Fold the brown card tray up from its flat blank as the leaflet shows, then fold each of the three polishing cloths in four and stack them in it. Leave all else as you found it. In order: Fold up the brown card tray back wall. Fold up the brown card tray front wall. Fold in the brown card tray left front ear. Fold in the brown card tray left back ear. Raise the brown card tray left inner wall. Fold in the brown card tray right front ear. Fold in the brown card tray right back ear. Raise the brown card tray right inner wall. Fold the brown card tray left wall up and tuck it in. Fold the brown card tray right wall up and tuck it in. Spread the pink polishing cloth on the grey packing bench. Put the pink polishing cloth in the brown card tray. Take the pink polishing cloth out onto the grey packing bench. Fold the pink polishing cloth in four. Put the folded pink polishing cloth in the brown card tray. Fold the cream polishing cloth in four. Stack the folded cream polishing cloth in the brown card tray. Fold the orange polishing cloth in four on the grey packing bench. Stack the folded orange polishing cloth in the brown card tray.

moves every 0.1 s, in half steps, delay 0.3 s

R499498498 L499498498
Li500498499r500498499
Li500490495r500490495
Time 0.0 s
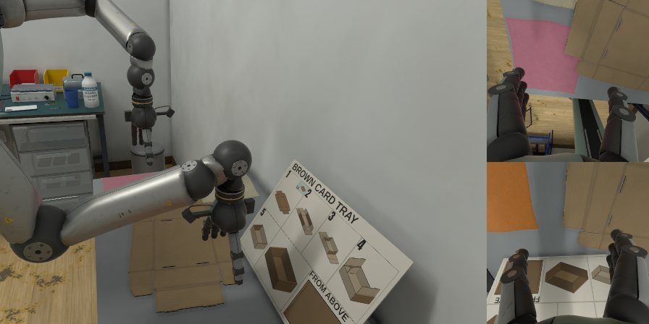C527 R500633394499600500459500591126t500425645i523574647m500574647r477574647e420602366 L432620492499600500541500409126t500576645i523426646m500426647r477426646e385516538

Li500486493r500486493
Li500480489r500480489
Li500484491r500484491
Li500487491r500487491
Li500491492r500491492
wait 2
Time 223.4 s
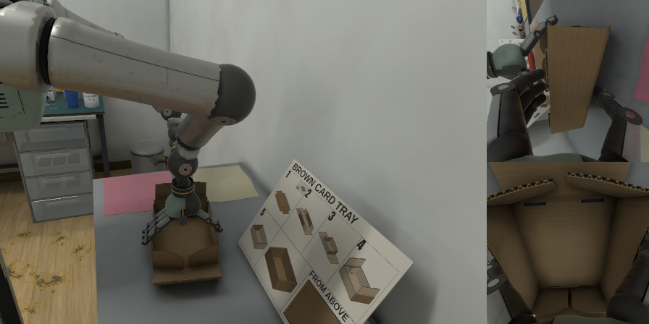C527 R470659437500600500403500477126t500397625i523602628m500602628r477602629e496540385 L463647476519550416489586549080t500553644i523455647m500454647r477455647e394553545

L501492490494500498500t500504501i500494500m500494500r500494500
L501494488t500503500
L502496486e511498499
L502496484t500499500i500499500r500499500
Rt500505504r500503498 L502496484
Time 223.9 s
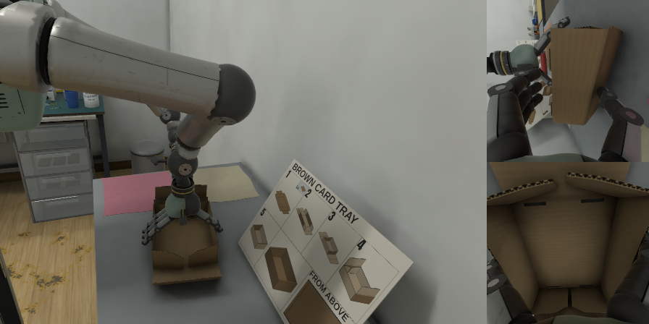C527 R470659437500600500403500477126t500397625i523602628m500602628r477602629e496540385 L463645475520541411491591541092t500558645i523448647m500448647r477448647e393555545

L502496486t500497501
L501498488
Rr500498501 Lt500496501
Rr500497502
Rr500497502 Lt500496500
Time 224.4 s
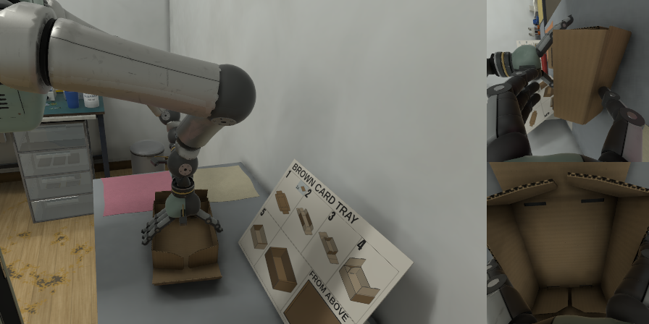C527 R470659437500600500403500477126t500398625i523602628m500602628r477606626e496540385 L464644472520542411491591541095t500559644i523446647m500446647r477446647e394554545

Rt500504503 Lt500495500
Rt500503503r500499500
L500498494498500501500
L500498492t500495501
Rr500502498 L501498490498502499500
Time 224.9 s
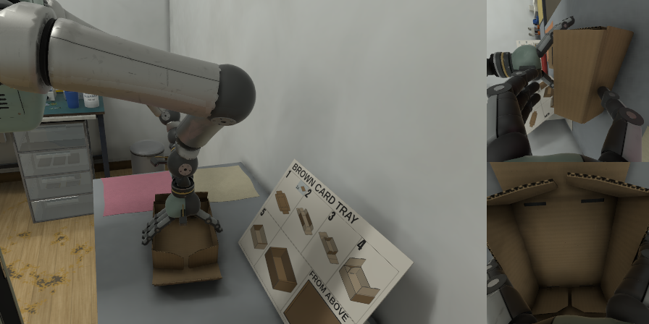C527 R470659437500600500403500477126t500398625i523602628m500602628r477602629e496540385 L464644472520542411491591541093t500557645i523446647m500446647r477446647e394555545

Rr500503498 Lt500495501
L500498492
R501508496r500503497 L500498492
L501498490
Rr500501499 L501498490
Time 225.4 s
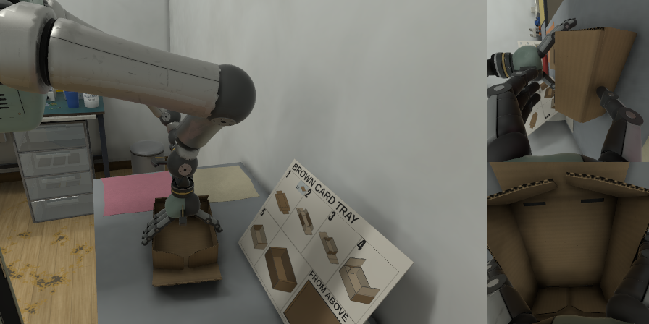C527 R470659437500600500403500477126t500397625i523602628m500602629r477602629e496540385 L464644471519541411491591540092t500556645i523446647m500446647r477446647e395555544

Ri500499501m500501499 L501498488
Rr500503498 L501498498
Rr500502498
hold
Ri500498502 Lt500496500
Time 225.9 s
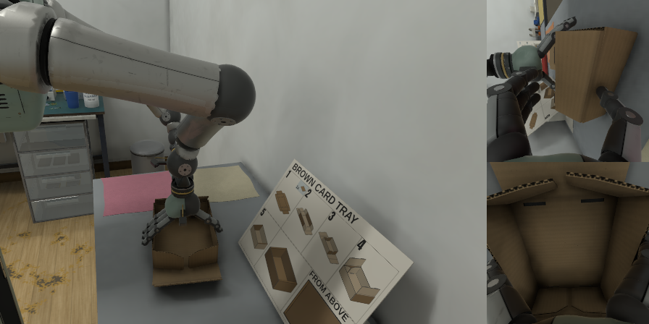C527 R470659437501600500403500477126t500397625i523603628m500602629r477603628e496540385 L464644470519541411491591540092t500556645i523446647m500446647r477446647e395555544

Rt500504504r500501499
hold
L499498496500498500500i500502500m500502500r500502500
Ri500497503 L500500494502498501500t500495500
Ri500496503 L500502494504498501500t500487500i500507500m500507500r500507500
R501508498 L501502496504500501500t500475498i500513500m500512500r500513500
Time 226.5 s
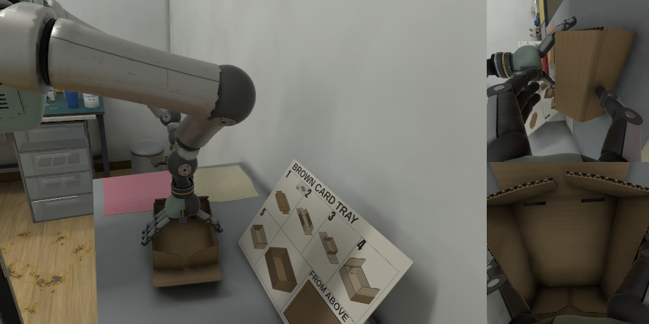C527 R470659437501600500403501477126t500397625i523604627m500602628r477603628e496540385 L464644470520541411491591540090t500555645i523446647m500446647r477446647e395555544

L501502496504500501500t500473498i500513500m500513500r500513500
Rm500501499 L500502494504500499500t500468495i500516499m500516499r500516499
L498502491504500501500t500477496
L500504492504500501500t500506501i500499500m500499500r500499500
L500502492504502501500t500512502
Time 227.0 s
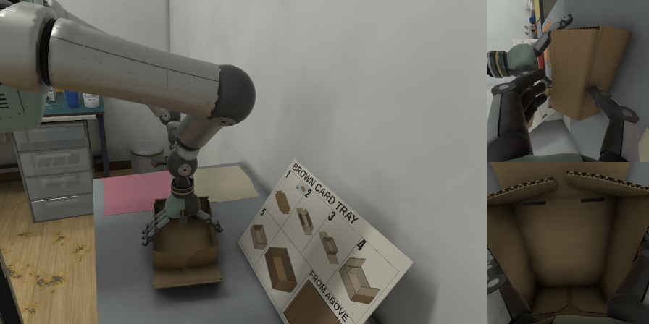C527 R471659437501600500403501477126t500397625i523601629m500602628r477603628e496540385 L464646471520546413490589544052t500533644i523463646m500463646r477463646e395554544

R498508499 L500504492504502501500t500516502
Rr500500499 L499508496504500501500t500509501i500501500m500501500r500501500
Rt500505504i500499501 L498506499504500501500t500505500i500501500m500502500r500501500
Rr500501499 L498504499504500501500i500503500m500503500r500503500
L501504498506500502500t500497500i500501500m500501500r500501500
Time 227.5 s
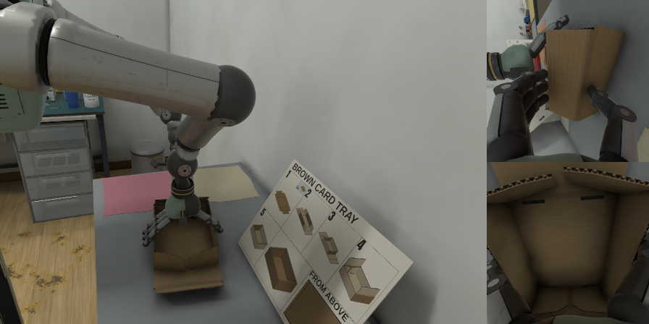C527 R471659437501600500403501477126t500397625i523601629m500602628r477601629e496540385 L464647470519549415489587548064t500543645i523461647m500461647r477461647e396554544

L501506498506500502500t500493500i500502500m500502500r500503500
Ri500499501r500502498 L500504500504500499500i500502500
Rr500502498 L498504499504500499500t500494500i500503500m500503500r500503500
R498508499i500499501 L498504499506500502500t500494500i500504500m500503500r500504500
L499504496510500503500m500504500
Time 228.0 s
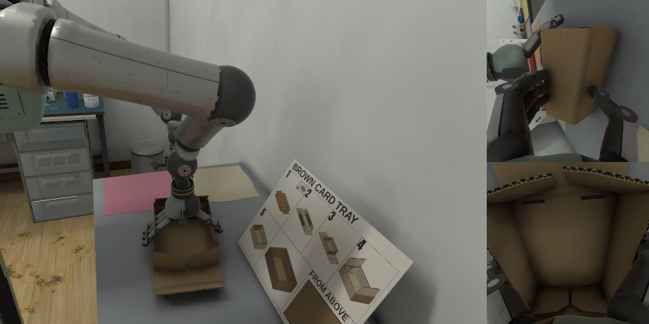C527 R471659437501600500403501477126t500398625i523602629m500602628r477602629e496540385 L464649471519553417488585552058t500540645i523464647m500464647r477464647e397553544

Rt500504503 L500502492517500505500t500495499i500504499r500504499
Rr500503498 L501502490525500507500t500494499i500504500m500504500r500504500
L501502488531500507500i500504500m500504500r500504500
Rt500503503 L501502488533500507500t500495499
Rr500499500 L501502488531500507500t500495500i500503500m500504500r500504500
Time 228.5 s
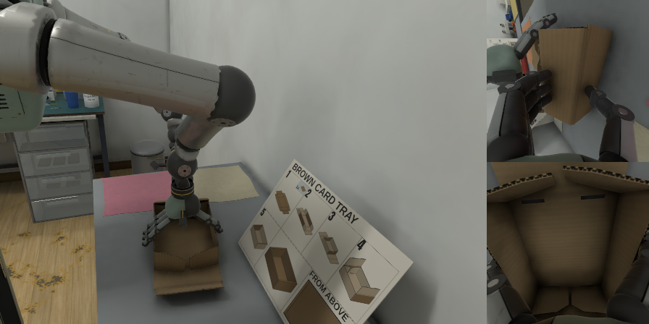C527 R471659437501600500403501477126t500399625i523603628m500602628r477604627e496540385 L464650470516566427485575564049t500535645i523469646m500468647r477468646e399550545

Rt500502503r500498501 L501504488531500507500i500504500
Rr500498501 L501506490533500509500t500496500m500504500r500503500e548476482
R499508498 L501506490533500509500t500496499i500504499m500504499r500503499
Rr500501499 L503506490533500507500t500496499i500504499m500504499r500504499
L501508490533500507500t500496499
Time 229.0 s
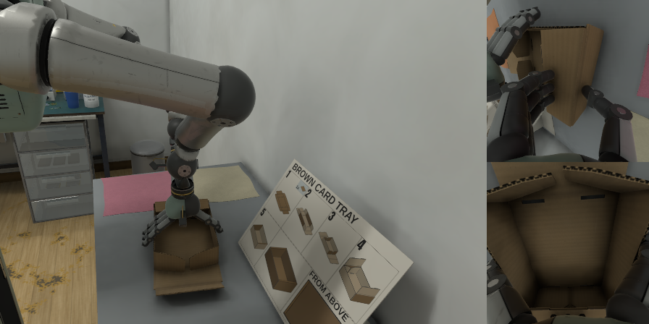C527 R471659437501600500403501477126t500396624i523603628m500602628r477602629e496540385 L465652468511586450481552583040t500530644i523472647m500472647r477472646e408545542

Rt500505504 L501508490533500509500r500502500
L501508490531500509500
L501510490529500506500t500498500
Rt500505504 L500510492528500506500t500499501i500500501m500499501
Ri500498502r500502499 L502508492525500507500t500500501r500499501
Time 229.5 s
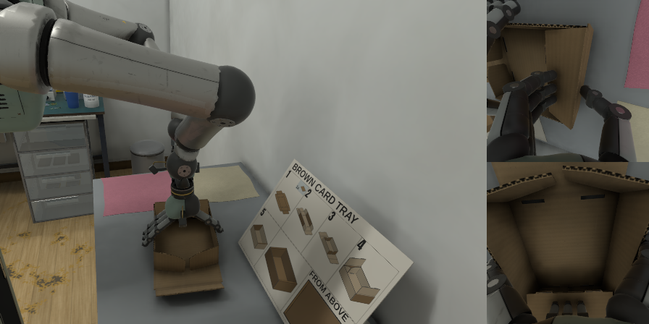C527 R471660437501600500403501477126t500397624i523603628m500602628r477602629e496541385 L465654467505597477479524595035t500528644i523475646m500475646r477475646e422542533

L502506494519500505500t500500501i500499501
Rt500504504r500501499 L499504496
Lt500500499
Rr500498501 Lt500500499
Ri500497503r500498501
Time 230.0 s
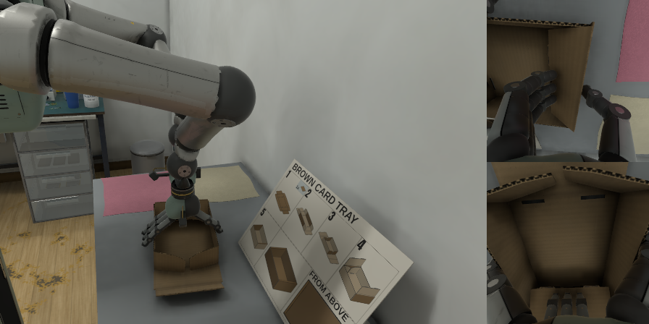C527 R471660437501600500403501477126t500398625i523603628m500602628r477605627e496541385 L465655466502600493478508597038t500530645i523474646m500474647r477474647e431541523

R499508498
Ri500496502 Lt500500501
Ri500496503
Rr500502498
L498502499502500501500t500496500i500501500m500502500r500501500
Rr500503498 L497506503506500502500t500494498i500502499m500503499r500502499
L496508505506500500500t500493498r500503499
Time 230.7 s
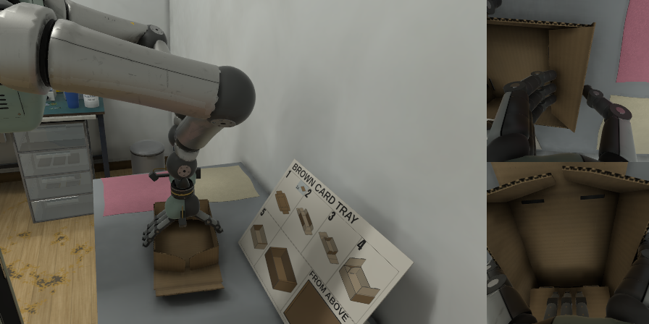C527 R470660437501600500403501477126t500397624i523601629m500602628r477601630e496541385 L465655466501600492478508597039t500531645i523474647m500474647r477474647e431542523

Rt500505505i500498501r500503498 L496508505506500500500i500503499m500504499
L496510505506500502500i500503500
Ri500499501r500499500 L497510503t500497500r500502500
Rr500498501 L497510503504500501500r500502500
Ri500501500 L498508506506500502500t500498500i500502500m500502500r500503500
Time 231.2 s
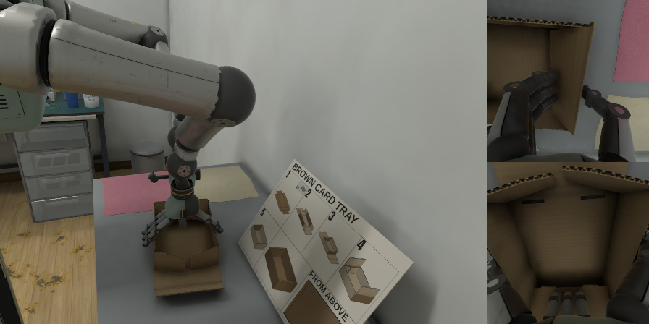C527 R470660437501600500403502477126t500397624i523600630m500602628r477605627e496541385 L465657468501600498478503598031t500526644i523477646m500477646r477477646e433542521

Rt500506505 L498508506t500498500i500502500r500502500
Ri500499501r500501499 L498506506t500498500m500502500r500502500
L498506508t500498500i500502500m500502500r500502500
Ri500497502 Lt500498500i500502500m500502500r500502500
L498502506i500503500
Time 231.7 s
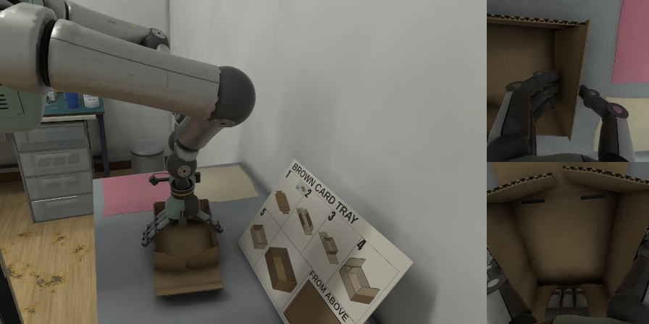C527 R471660437502600500403502477126t500397625i523604628m500602628r477601629e496541385 L464659468500600500478500598027t500523644i523478646m500478646r477478646e434543520

Rr500502498
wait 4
Rr500503498
Ri500501500
Rr500502498
hold
Ri500497502r500499501
Rt500505505r500499500
